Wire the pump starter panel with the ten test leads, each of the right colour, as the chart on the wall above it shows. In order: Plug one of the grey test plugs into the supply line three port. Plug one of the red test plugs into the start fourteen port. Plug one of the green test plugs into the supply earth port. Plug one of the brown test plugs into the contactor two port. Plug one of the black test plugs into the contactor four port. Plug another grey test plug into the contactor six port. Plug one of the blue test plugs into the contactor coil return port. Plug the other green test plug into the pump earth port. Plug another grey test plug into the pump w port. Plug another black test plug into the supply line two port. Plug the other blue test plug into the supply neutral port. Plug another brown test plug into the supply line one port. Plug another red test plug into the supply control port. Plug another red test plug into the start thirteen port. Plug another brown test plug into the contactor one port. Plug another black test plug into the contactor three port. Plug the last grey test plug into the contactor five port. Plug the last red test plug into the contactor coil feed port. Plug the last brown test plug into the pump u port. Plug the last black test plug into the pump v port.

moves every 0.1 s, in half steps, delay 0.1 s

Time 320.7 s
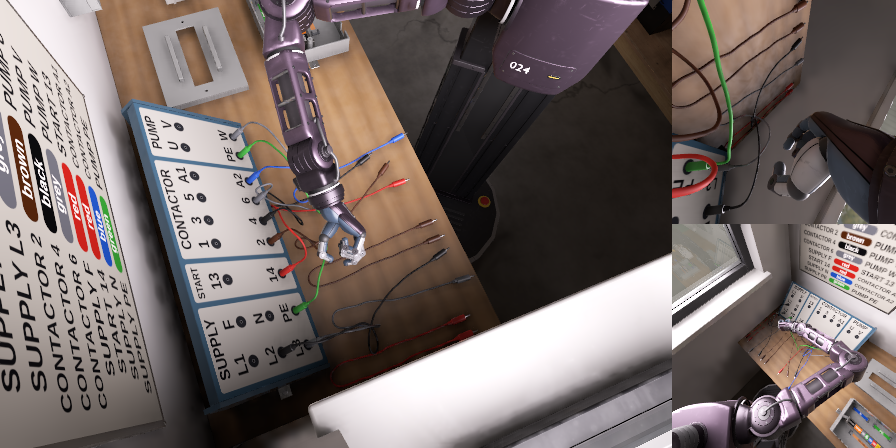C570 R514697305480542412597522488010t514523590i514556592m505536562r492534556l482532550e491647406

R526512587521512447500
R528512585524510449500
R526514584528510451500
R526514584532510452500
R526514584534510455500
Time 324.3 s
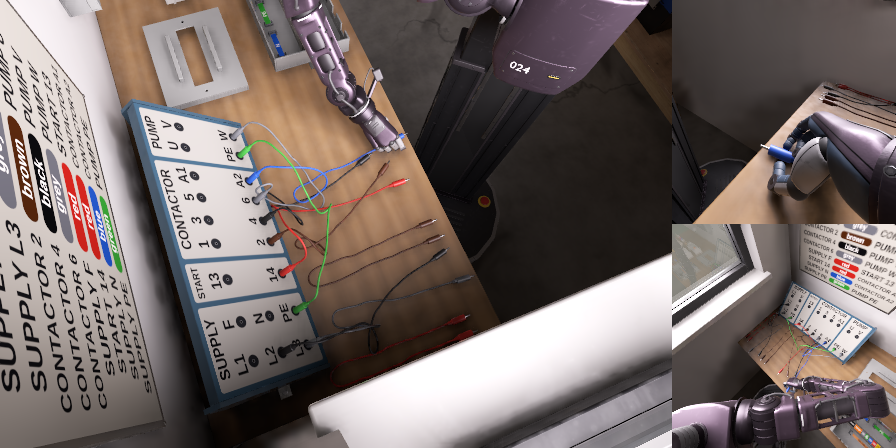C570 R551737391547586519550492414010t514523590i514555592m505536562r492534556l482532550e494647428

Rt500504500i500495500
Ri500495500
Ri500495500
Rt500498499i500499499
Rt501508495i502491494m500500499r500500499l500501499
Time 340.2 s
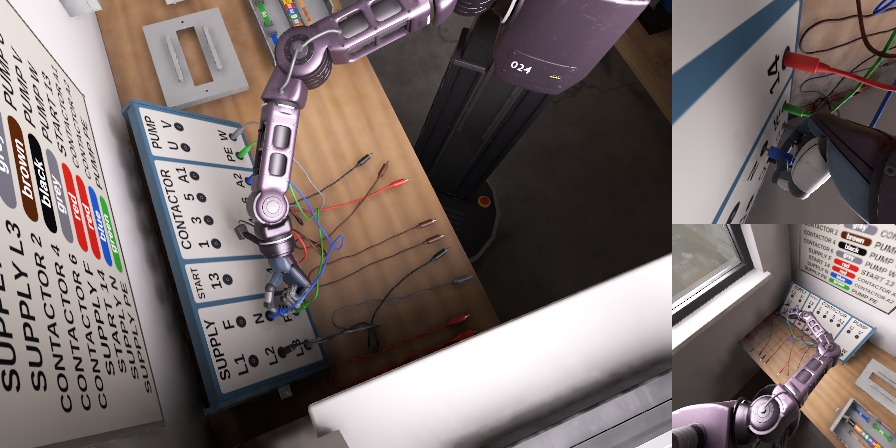C570 R486706280473513404575565488000t513530591i515548593m505537553r492536547l482535543e498657382

R478512493504504501500
R476516493504504501500
R471516493
R469518492
R474516492502504501500
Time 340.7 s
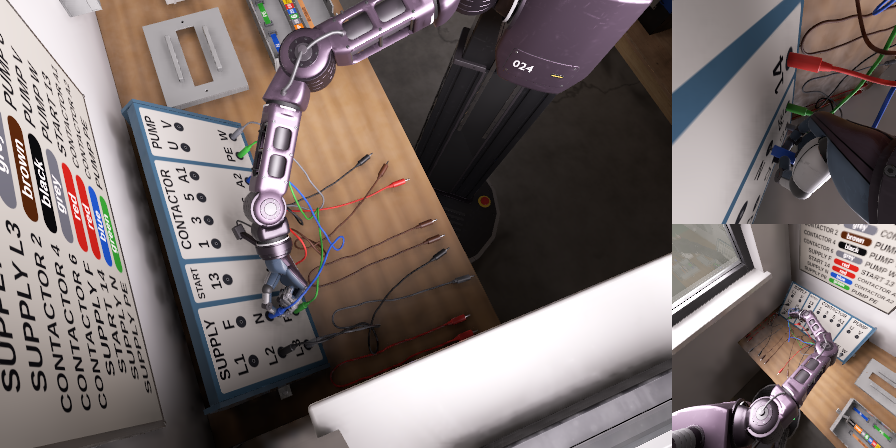C570 R484707279472515405575565488000t512533589i515551593m505537553r492536547l482535543e499658380

R480512494t507523482
R492508494502502501500
R508504498497498501500
R512502501496496502500
R510502499
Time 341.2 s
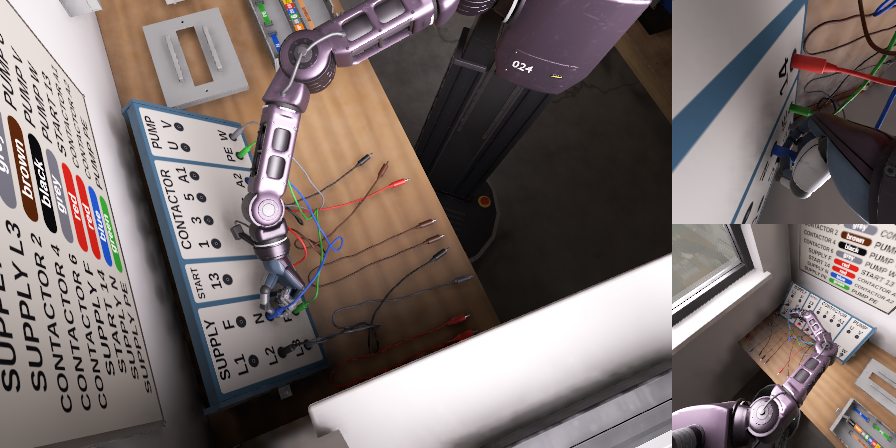C570 R484707280471515405575565487000t512533589i515552592m505537553r492536547l482535543e498658381

hold
hold
hold
Rt507523482i507471478r500500501
R507500500t505515491i505478486m500500503r500499503l500500501
Rt503500500i501494496m500498506l500499503
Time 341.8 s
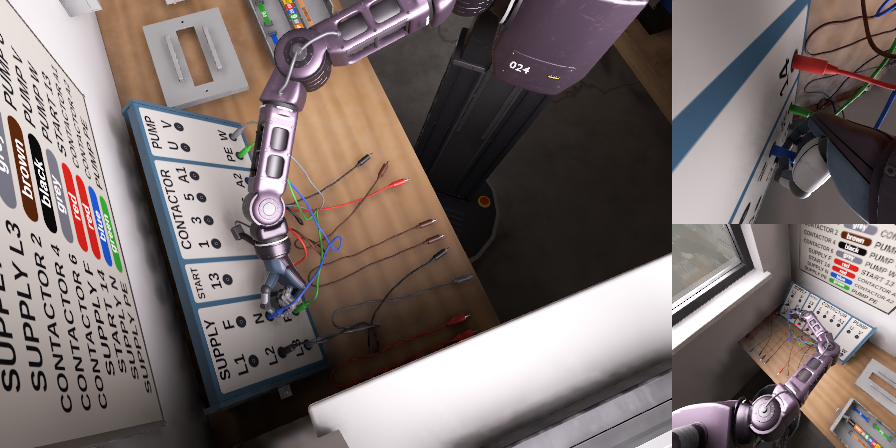C570 R484707280472514405574566488000t512533589i515551592m505537553r492536547l482535543e498658381

Rt502492501i500504499m500500506r500499505l501498506
Rt501492501i499507499m500500504l500498506
R504498498t501492501i499507500m500500502l500499505
Rt500497500i499503500m500500502r500500502
Rm500500503l500500503
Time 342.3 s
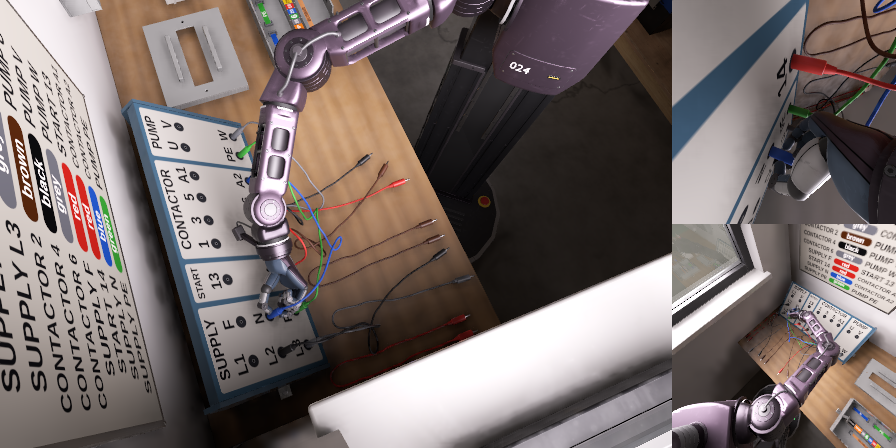C570 R485707279472514405574566488010t514523591i514556591m505537560r492535553l482533549e498658381

Rt500501500i500499500r500500502
R504498501m500500503
Rr500499501
R506496499
R506494502m500501502l501500500
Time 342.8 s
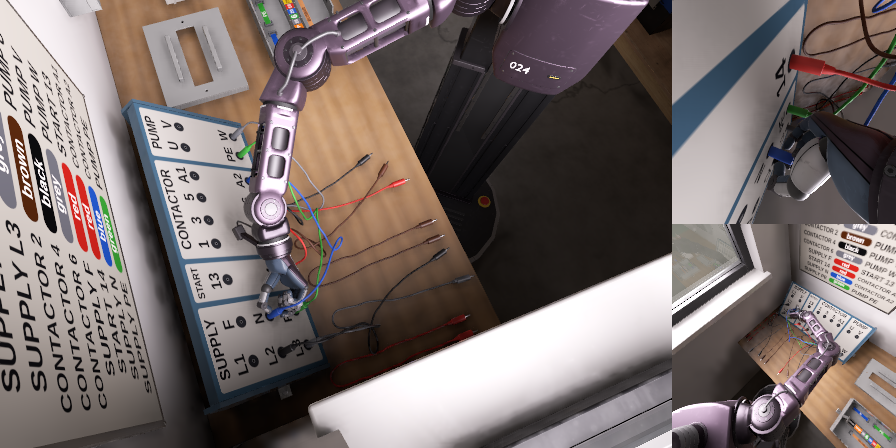C570 R485707280472514405574566488011t514523591i514556592m505536562r492534555l482533552e498658382

R511492509l501500499
R516488520
R525480535m500500499l500500499
R533472548l500500499
R537470563
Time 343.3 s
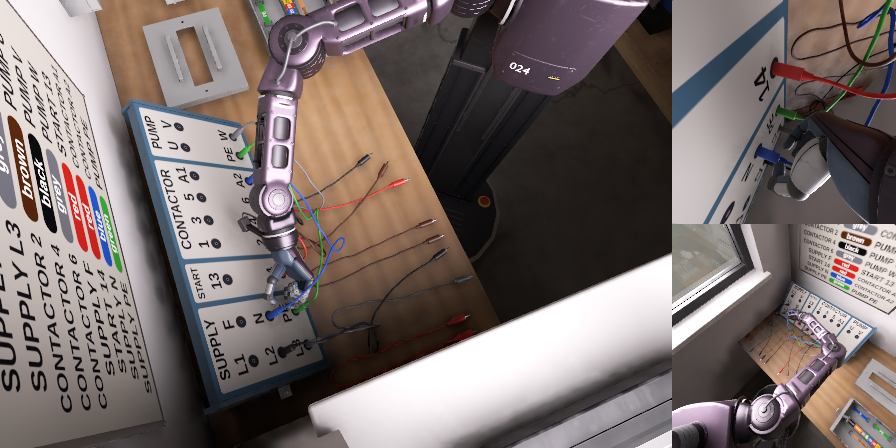C570 R488704284472514405574566488011t514523591i514556592m505537563r492534555l483533551e496655386

R538470573l500500499
R539470579
R544472579
R550478576
R550486569499496504500
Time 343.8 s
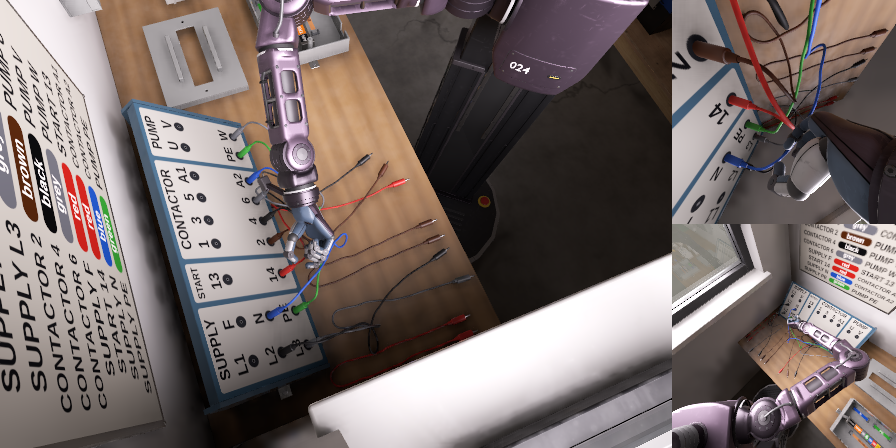C570 R497698302472514405574566488011t514523591i514556592m505537563r492534555l483533550e491642402

R537500553497484522500
R522514536497472541500
R513522528495464552500
R512520522493462551500
R511518519494460549500
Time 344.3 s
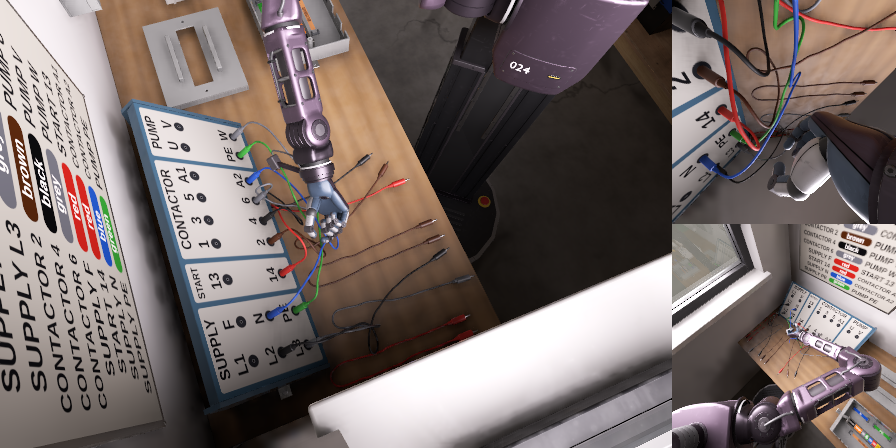C570 R505700314491504400551586499011t514523591i514556592m505537563r492534555l483533550e490638411

R511516519494458546500
R512516518494458546500
R513516516493456543500
R516514513492454541500
R516514513492452541500
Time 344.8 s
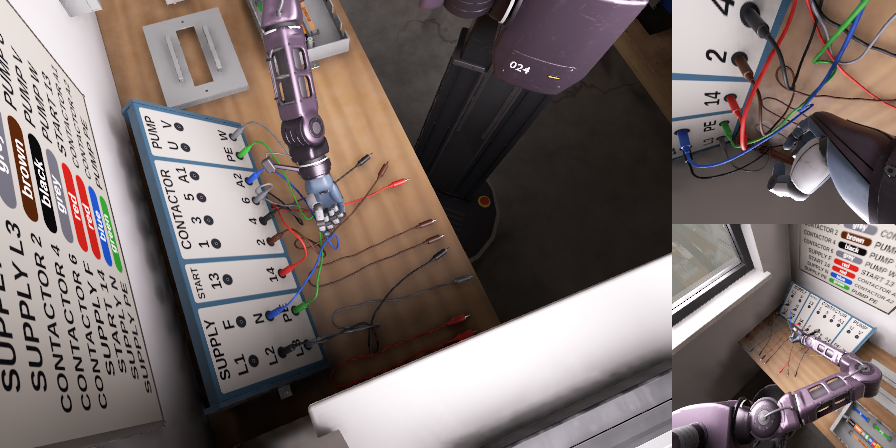C570 R508703318524501403518598506011t514523591i514556592m505537563r492534555l483533550e491642414

R517512511491450539500
R515510510490450537500
R518510509490448534500
R519510508488448533500
R522510507485446531500
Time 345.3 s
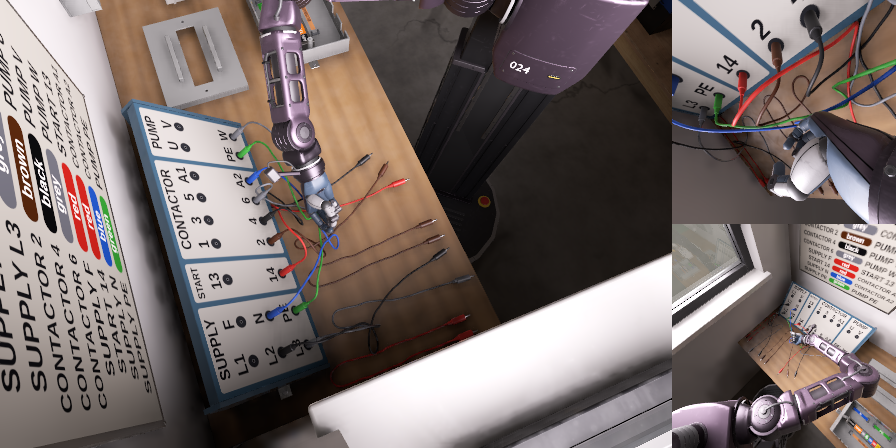C570 R513707321561508421485599498011t514523591i514556592m505537563r492534555l483533550e491645414

R522510507483446529500
R522510507484446528500e500508478
R524508507482446527500e499506476
R526506505479446524500
R528508504477446523500
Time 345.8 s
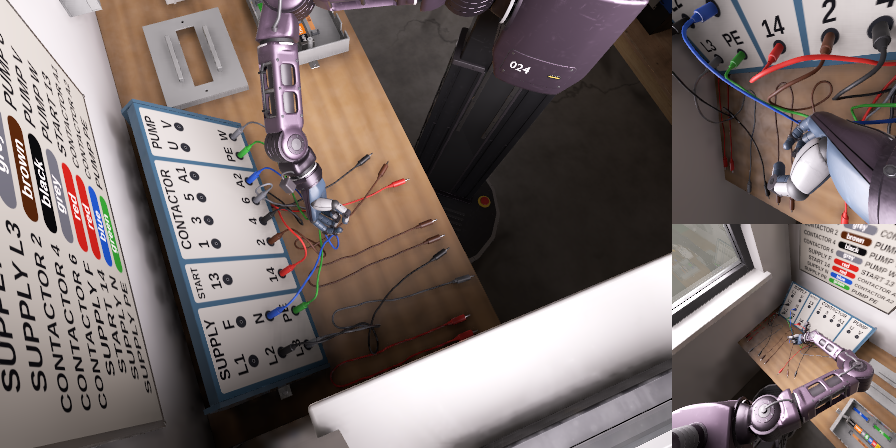C570 R519710324588517455469591472011t514523591i514556592m505537563r492534555l483533550e491647410

R528508504475446524500
R530508505473448523500
R533506505471450522500
R533504505468450522500
R536504504467450521500
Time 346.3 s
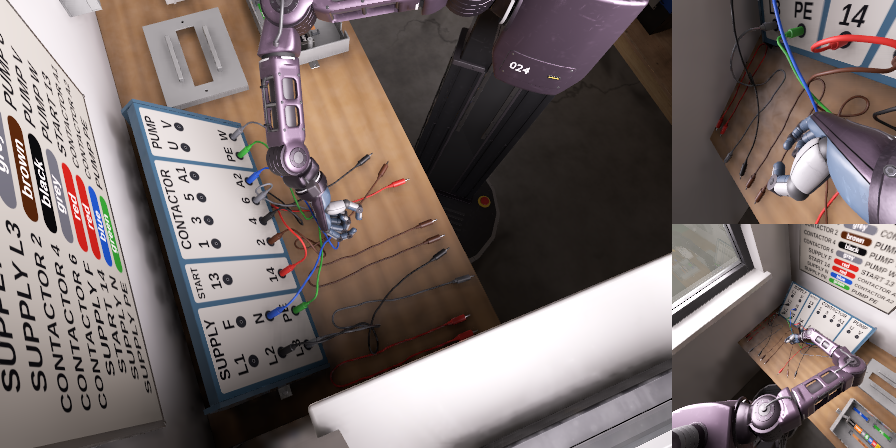C570 R526712327595529492472574439011t514523591i514556592m505537563r492534555l483533550e492650405

R536502504467452521500
R537502505464452522500
R539502507463454523500
R539502507461456522500e502504494
R541502508460458521500e501500496
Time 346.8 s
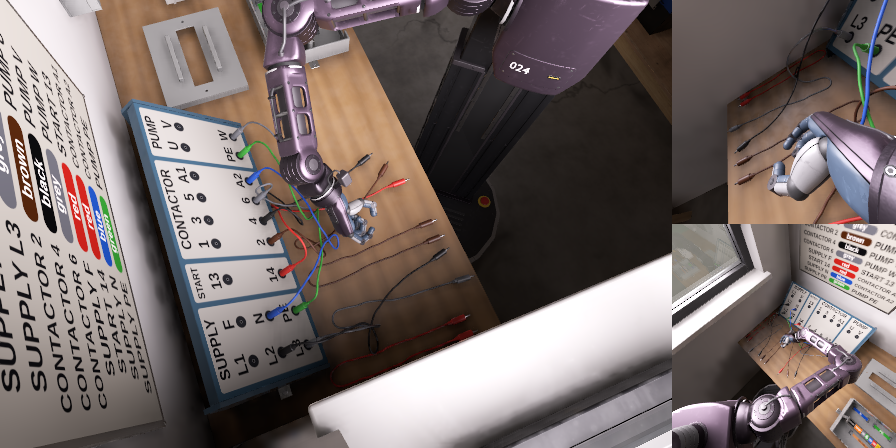C570 R534714329585549518491548412011t514523591i514556592m505537563r492534555l483533550e492653402

R542502509458460523500
R543502507457460525500
R545502508457462525500
R547502509455464525500
R548502510454466527500
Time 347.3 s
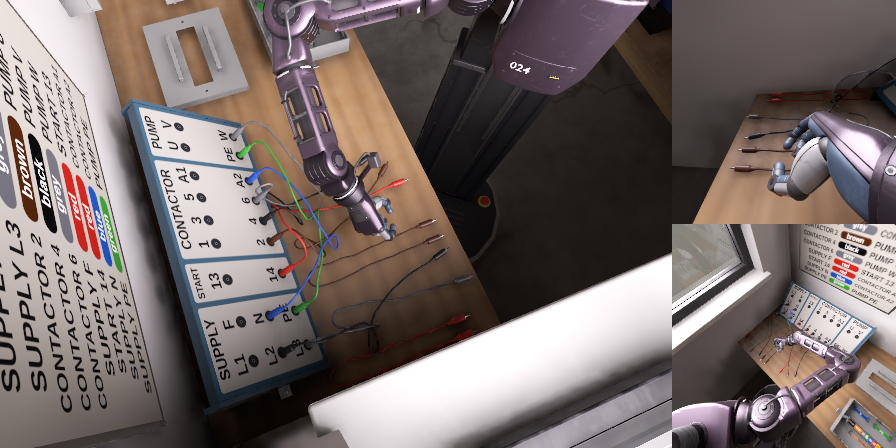C570 R544715331565572522518514403011t514523591i514556592m505537563r492534555l483533550e493654401

R549508509457472525500
R556522510469480518500
R555530508481488511500
R536522504492494504500
hold
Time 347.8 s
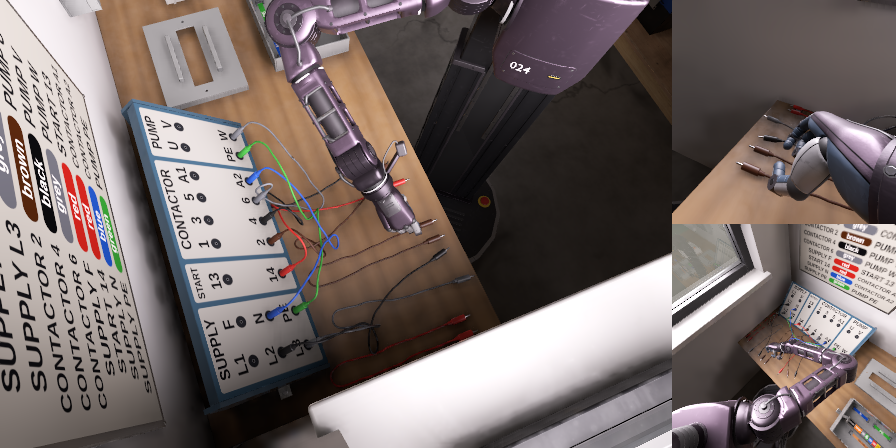C570 R556721333549587511536491407011t514523591i514556592m505537563r492534555l483533550e493657400

hold
hold
R523526505
R541552510500502500500
R547562512e514532476
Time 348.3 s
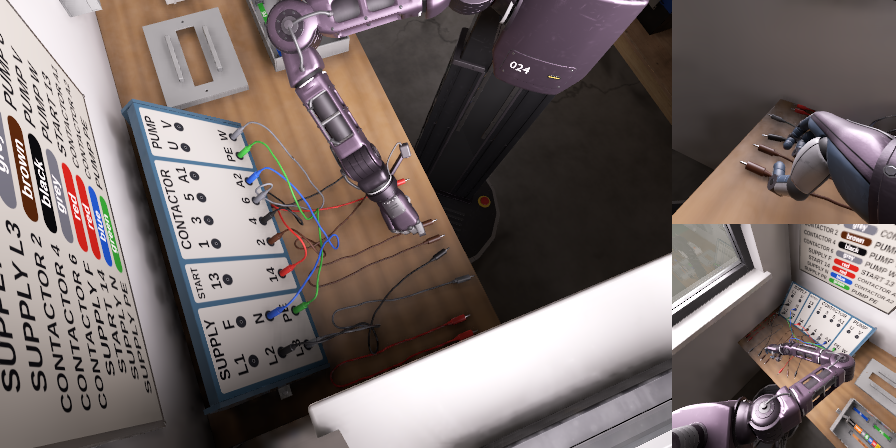C570 R558724333549586511536491407011t514523591i514556592m505537563r492534555l483533550e494658399

R535556509
R523546505
R512536503
R504520501
hold
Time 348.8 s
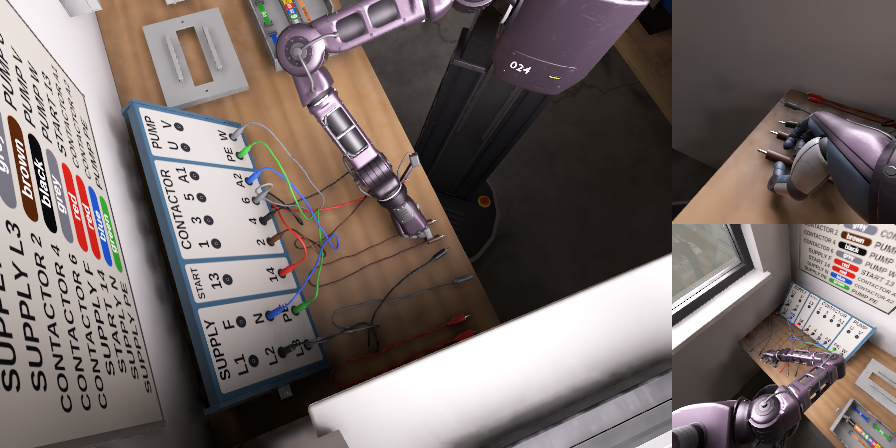C570 R564736335549586511535491407011t514523591i514556592m505537563r492534555l483533550e497666394

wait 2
R502500501t501505498i501495498m500500499
Rt500503500i500497500m500499500
Rt500508497i501493497m500500499r500500499l500500499
R503500499t500500501i500500501m500500501r500500501l499500500
Rt501506497i501493497m500500499r500500499l500500499
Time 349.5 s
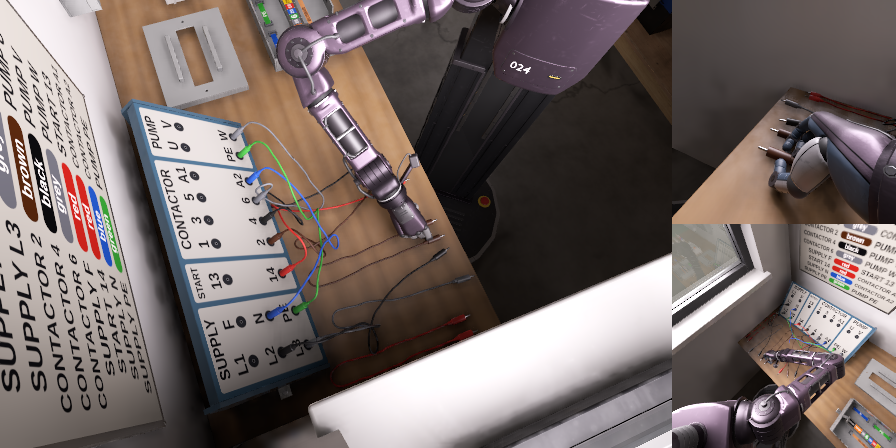C570 R564737335549586511535491407004t515527590i515552591m505536562r492534555l482533550e497666394

Rt502513493i503486493m500500497r500500498l500500498
Rt503521486i505480486
Rm500500497r500500498l501500498
Rt502521485i505480485m500500497r500500498l501501498
Rt502524482i505478484r500500498
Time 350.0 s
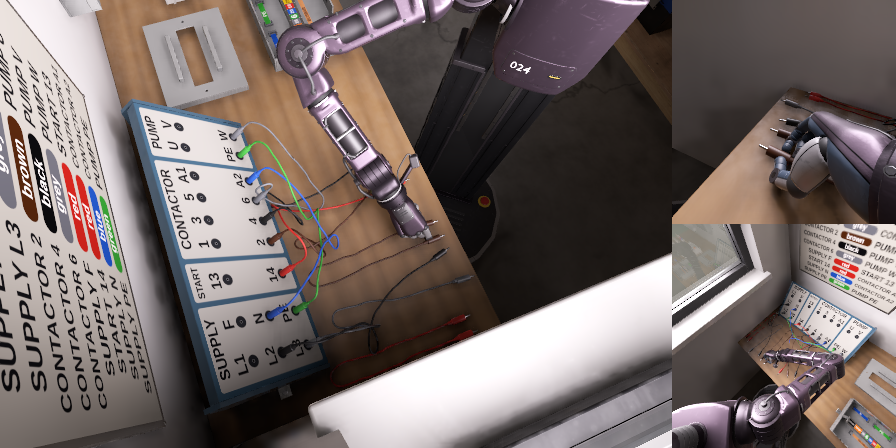C570 R564737335549586511535491407002t516529590i515550590m505536559r492534553l482533548e498666394

Rt503524482m500500497r500500498l500500498
Rr500500498l500500498
hold
Rt503524480m500501498r500500498l500501498
hold
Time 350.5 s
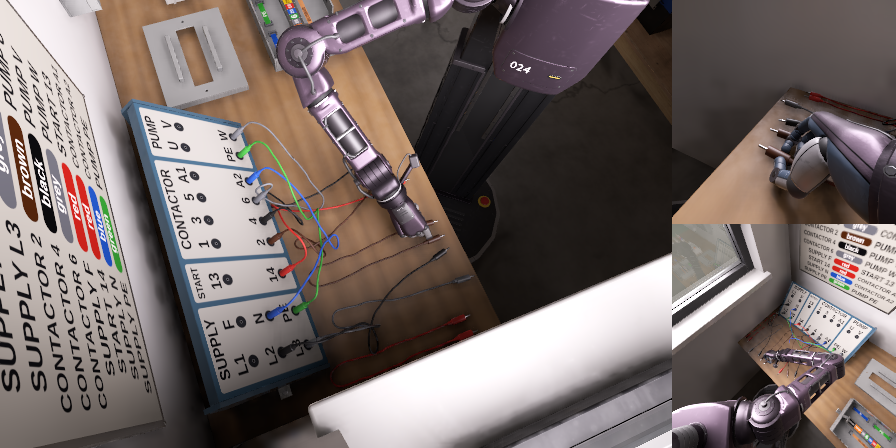C570 R564737335549586511535491407001t516529591i515549591m505536555r492534550l482533545e497666394

R503486499
R501456498m500501499r500501499l500501499
R499428490500494507500
R497410483503484521500
R497408476504474534500
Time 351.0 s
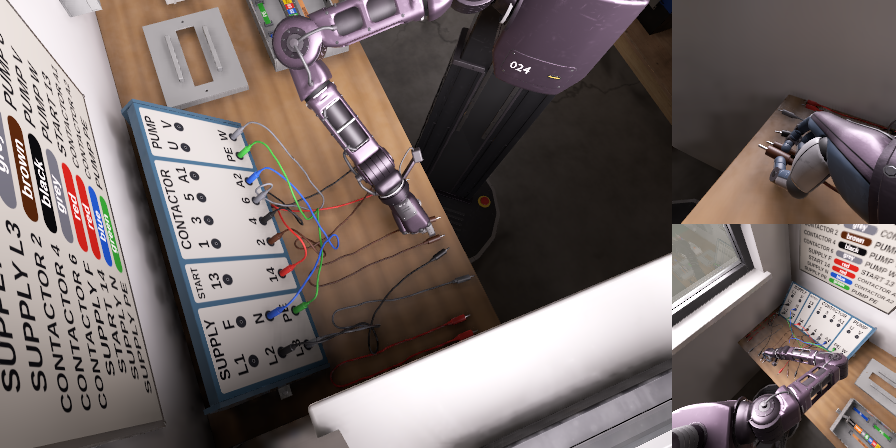C570 R563725334544589513540494408002t516529591i515549591m505538553r492534548l482535543e495661395

R494416470505468544500i505478483r499501499
R493428467507464548500
R490436467507460548500
R490444467505458547500e517448420
R488448468505456547500
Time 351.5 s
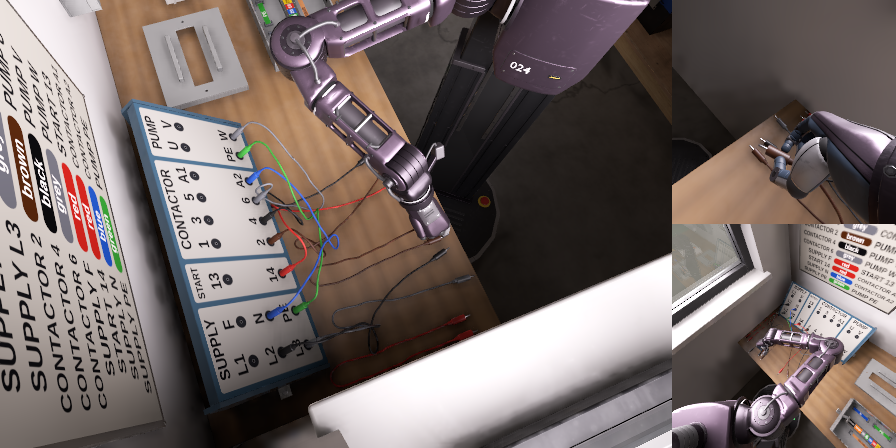C570 R560707326501597524564518425002t516529591i515549591m505538553r491535547l482535543e497649378

R488452468506456545500
R486454467506454542500
R487458465504452541500e537438433
R484460466503452538500
R483462465502450537500e544404448
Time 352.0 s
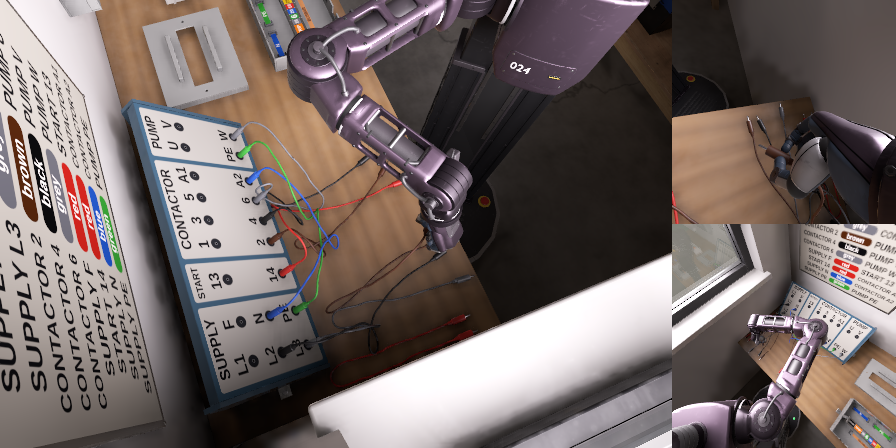C570 R555697318461590520576544452002t516529591i515549591m505538553r491535547l482535543e504639364

R480464465503450535500e549398455
R477460463501448534500e549402465
R475462465500446529500e543424478
R472462462498444525500e531442489
R466462461496444524500e516466498
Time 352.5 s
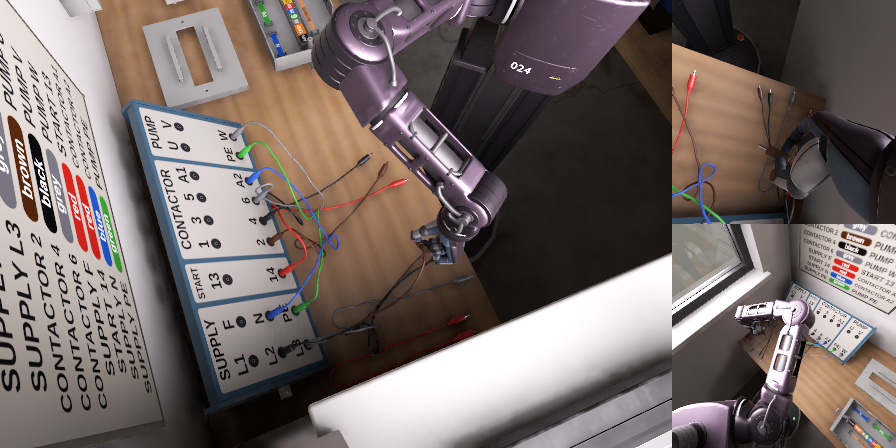C570 R548687308434575496574566488002t516529591i515549591m505538553r491535547l482535543e515617354

R462462456492442519500e499480509
R459464454487442516500e484490521
R453466452480444508500e471496533
R448466451473446501500e455510547
R444470451466452497500e445526555
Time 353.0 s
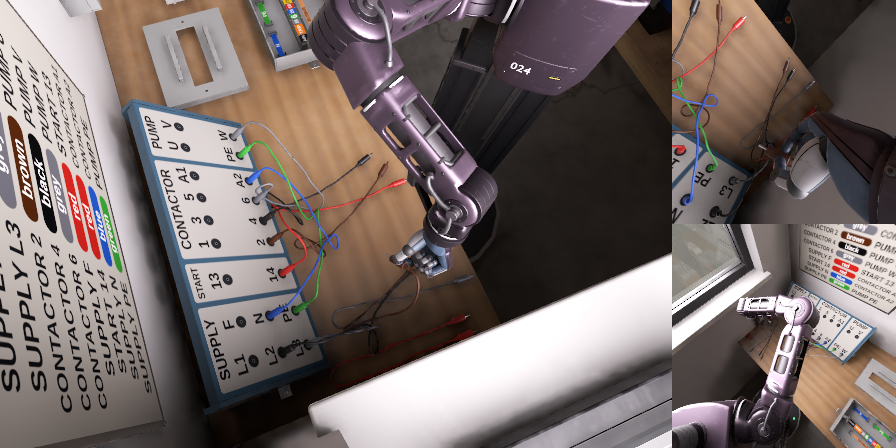C570 R536677294438562452564575515002t516529591i515549591m505538553r491535547l482535543e512612359

R442474450458458491500e442536562
R439482450450468489500e445540565
R440488453446476488500
R439494455442484486500
R438502456441490487500
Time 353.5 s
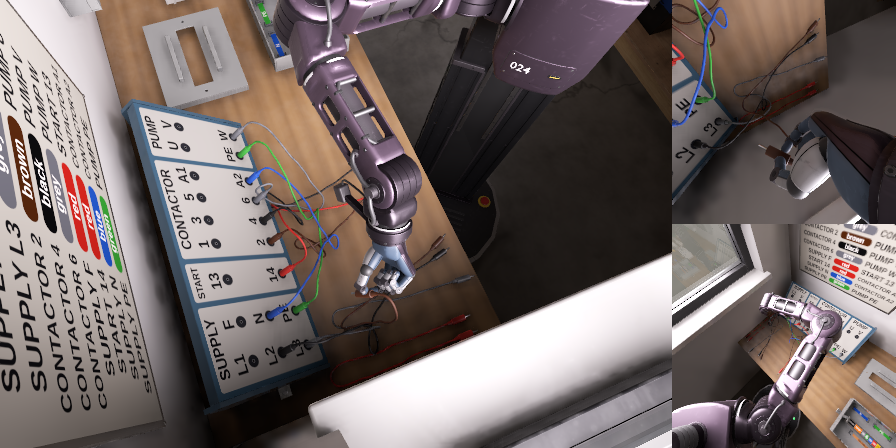C570 R521672280460538417569573500002t516529591i515549591m505538553r491535547l482535543e499623374

R433510456438496488500
R430518454439500491500
R424532455445504492500
R419546456454506494500
R416558461470504495500
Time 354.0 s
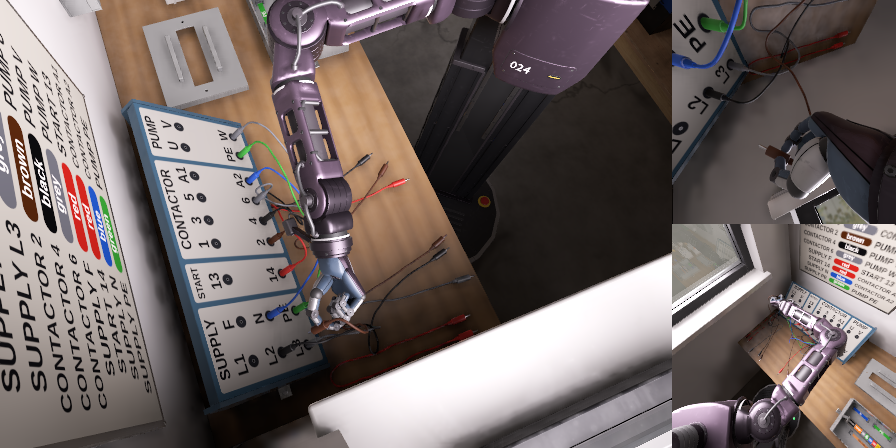C570 R504676269461502408573562471002t516529591i515549591m505538553r491535547l482535543e496638379

R418566465485502497500
R430560468t502524479r500501500
R446552476
R467532485
R486514496
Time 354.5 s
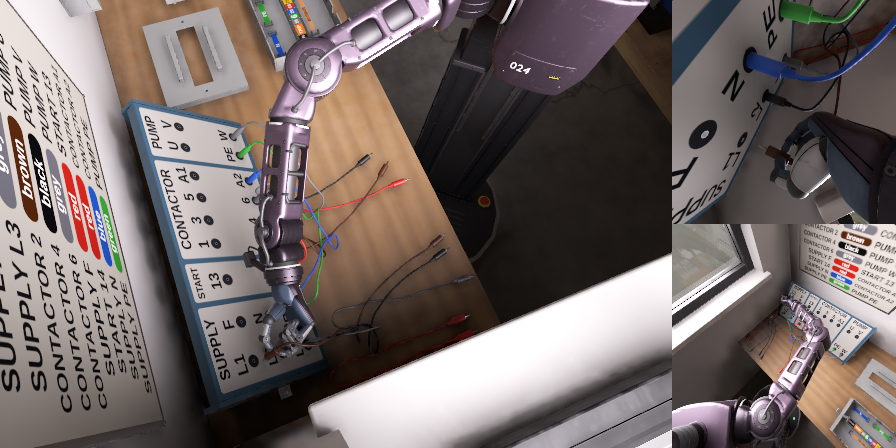C570 R486690261461493408574557464002t516529591i515550591m505538553r491536547l482535543e502647368

hold
hold
hold
R503500499
R500502500500502500500
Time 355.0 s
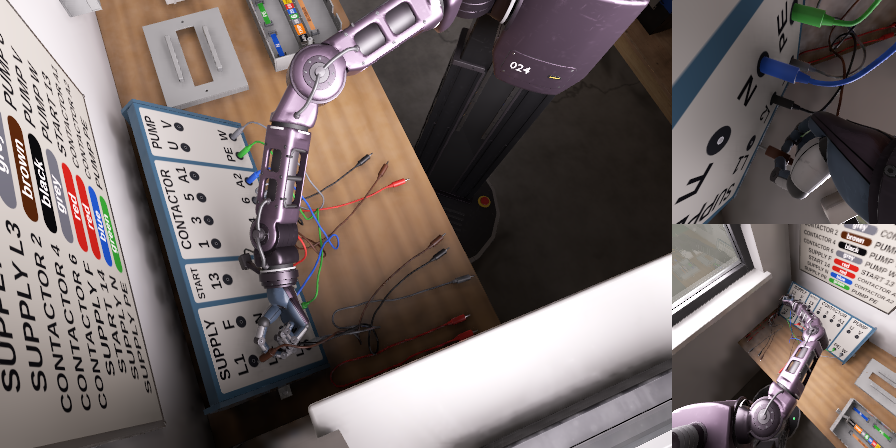C570 R485691261460493409574557464002t516529591i515550591m505538553r491536547l482535543e503648366

R498506499
R496506499501502503500
hold
R497502501
hold
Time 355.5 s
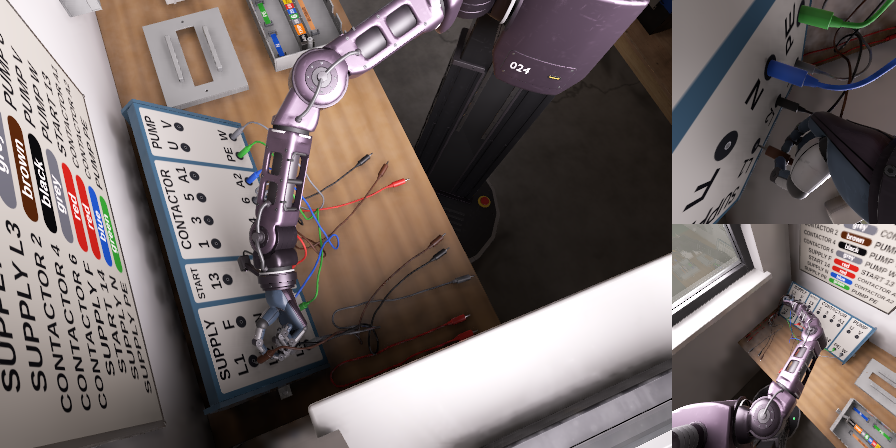C570 R483692261459493409573558463002t516529591i515550591m505538553r491536547l482535543e504649365

R500502500
R498502499
R498504499
R502498501
hold
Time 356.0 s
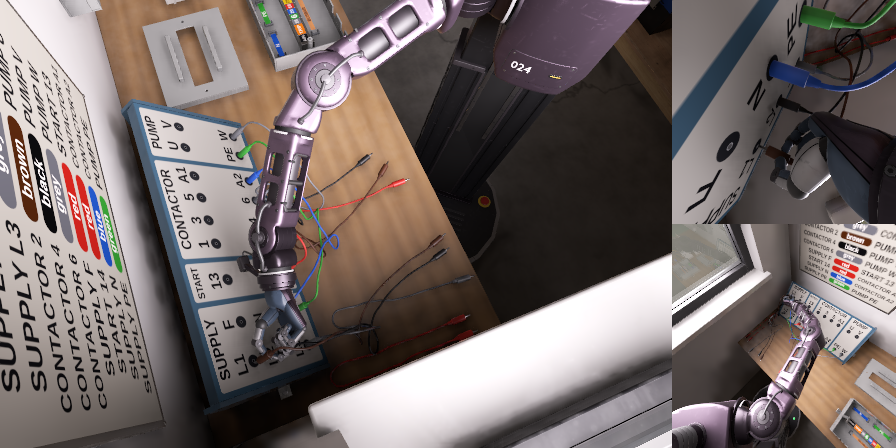C570 R483692261459493409573558463002t515529591i515550591m505538553r491536547l482535543e505649364

hold
hold
hold
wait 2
R506496502
R507494504502502501500
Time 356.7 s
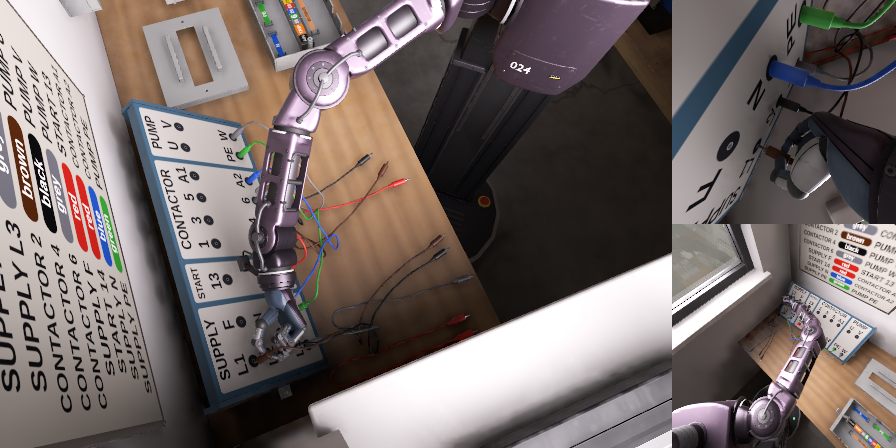C570 R483692261459493409573558463002t515529591i515550591m505538553r491536547l482535543e504649365

R505492503504504501500
R501494506506506502500
R501498503
R500502500
R498502499
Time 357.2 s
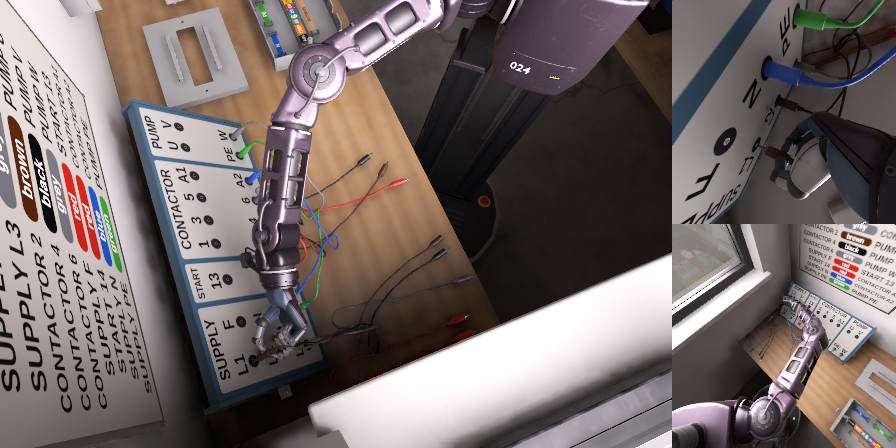C570 R483692261457496410571560463002t515529591i515550591m505538553r491536547l482535543e503648366

R500502500
R499502502
R499502502
R500502500
R498502499
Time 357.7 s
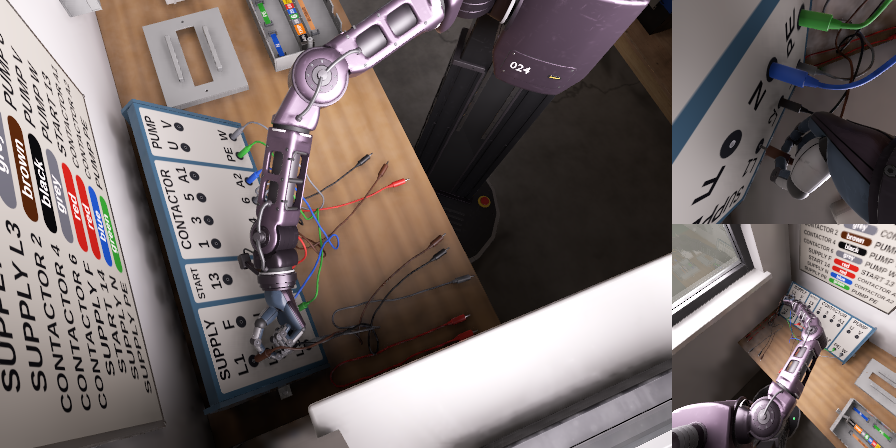C570 R482693261457496410571560463002t515530591i515550591m505538553r491536547l482535543e504648365

R498504499
R498504499
R502498501
R502498501
hold
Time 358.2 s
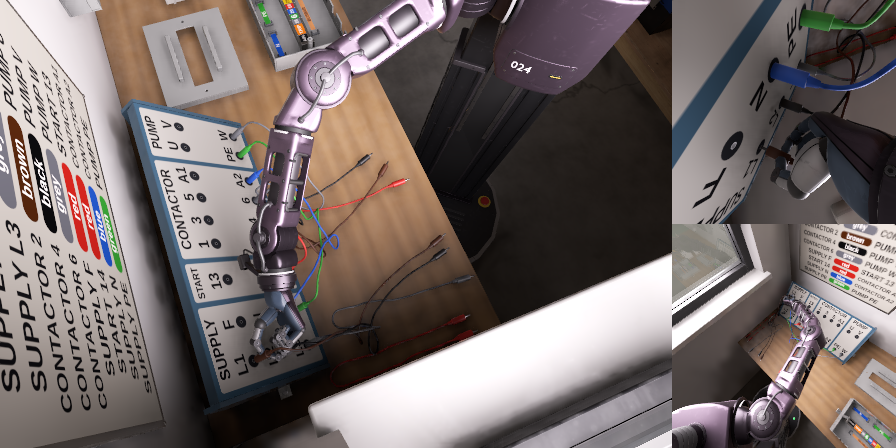C570 R482693261456496410571560463002t515530591i515550591m505538553r491536547l482535543e504648364

hold
hold
hold
R498504499503502499500t502525477i505476482
R495508497503504499500i506476481
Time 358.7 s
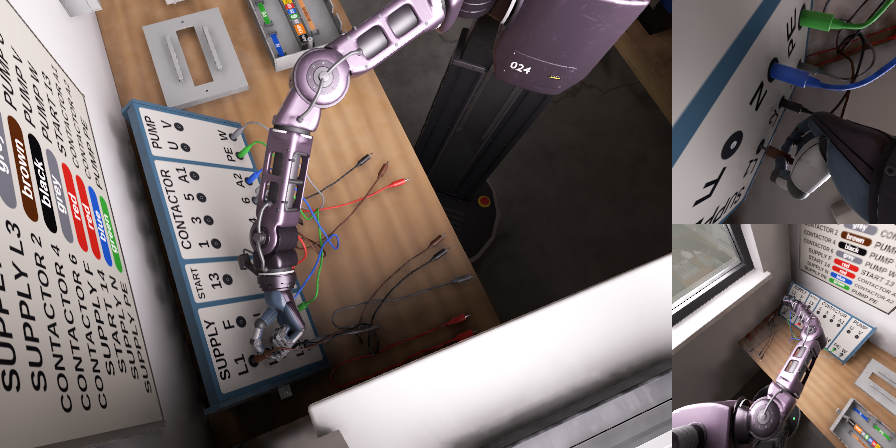C570 R482693261457496410571560463002t515530591i515550591m505538553r491536547l482535543e504648365

R489508498504506498500
R485508497505506496500t504524478i506474478
R481508500506506499500
R477510499504504501500t506522482i507473477
R475512498503504499500t508523483i507470475
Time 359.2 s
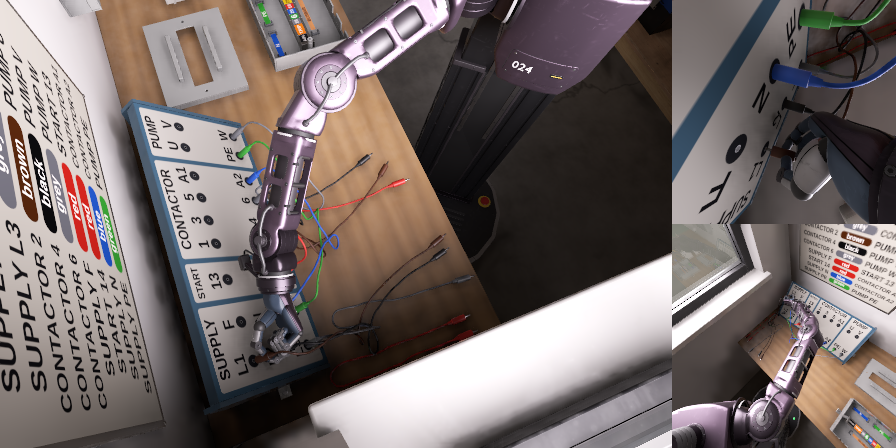C570 R481694260453500412571559462000t510533588i515552593m505538553r491536547l482535543e506648362

R474512500503504499500
R471516500504504501500
R468518498504504501500
R469516499
R480510501
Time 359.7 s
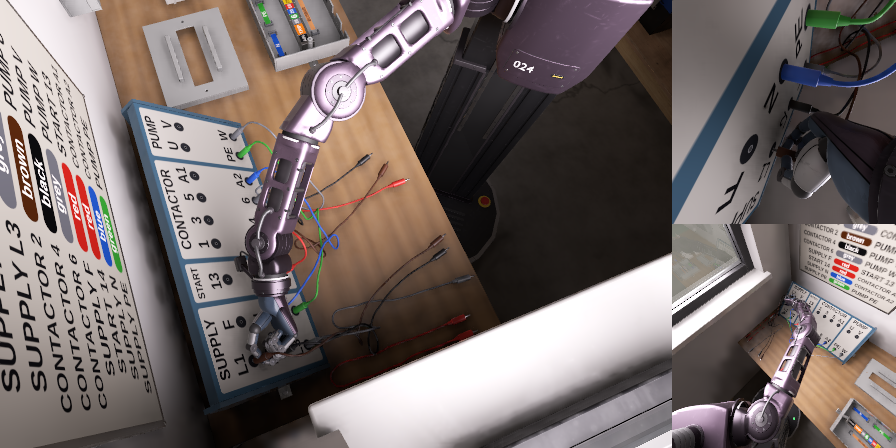C570 R479695259453502412572559463000t510534588i515553593m505538553r491536547l482535543e508649359

R495504504499500504500
R509498504497498505500
R511496505
hold
Rt507524481
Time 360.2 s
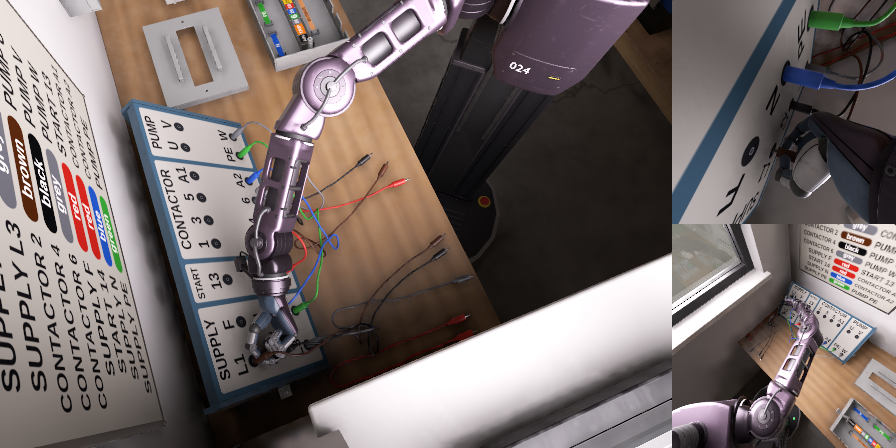C570 R479695260453500412571559462000t512534589i515553593m505538553r491536547l482535543e506648361

hold
hold
hold
hold
hold
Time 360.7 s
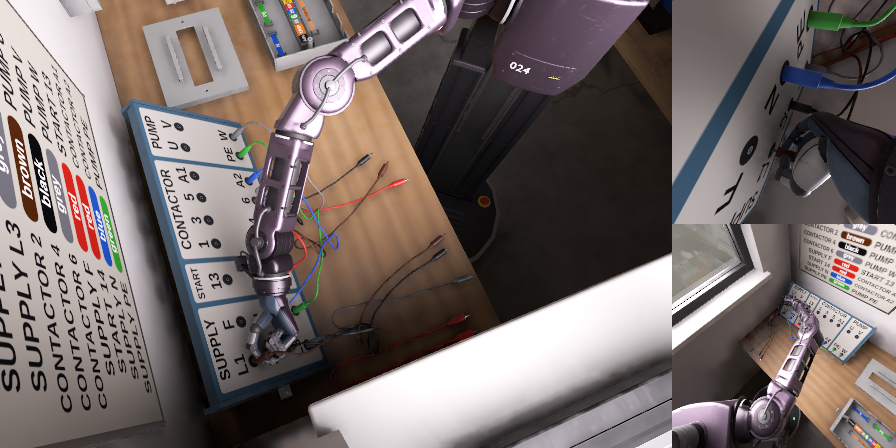C570 R479695260453500412571560462000t512534590i515553593m505538553r491536547l482535543e506648362

hold
hold
hold
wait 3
Rt507521482i506472478m500499501l500500501
Rt505511492i503481489m500499504r500499503l501499503
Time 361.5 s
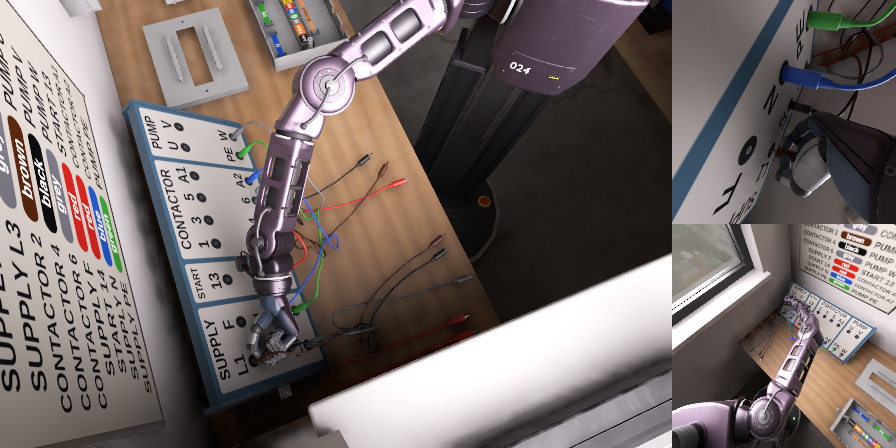C570 R479695260453500412571560462000t511534590i515553593m505538553r491536547l482535543e506648362

Rt504497499i501495497m500500506r500498507l501498506
Rt502492501i499501499m500499507r500499505l500499504
Rt502493501i499503499m500499506
Rt502494500m500500502r500500502l500500502
Rt501498500m500500502
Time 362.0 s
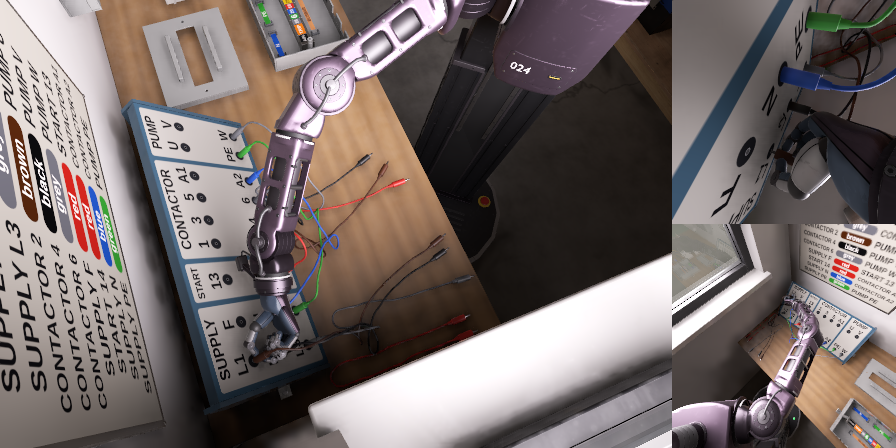C570 R480695260453500412571560463006t514526591i515553592m505536561r492535553l482534548e506648362

hold
Rt500501500i500499500r500500501
R504496501r500499501l500500501
R509492501498498499500
R516484498494494494500
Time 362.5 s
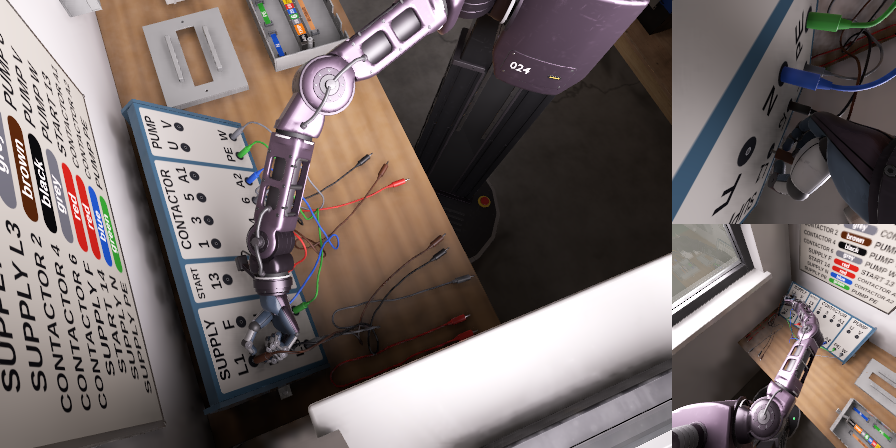C570 R480695260453500412571560463007t515525590i515553592m505536562r492534555l482533550e506648362

R517482499493492493500
hold
R506494502
hold
hold
hold
